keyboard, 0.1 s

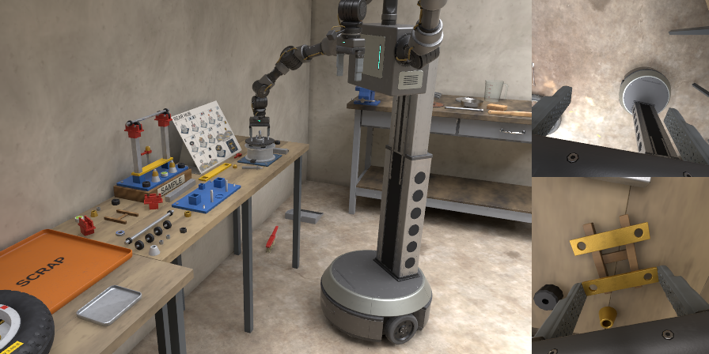R -38 749 2631, 0 100 0, -100 0 1, 85. L 279 245 1637, 0 100 0, -35 0 94, 110. Base. Camera 785, 0 35 94, 100 0 0

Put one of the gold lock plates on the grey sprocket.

R> r23 s2 x10
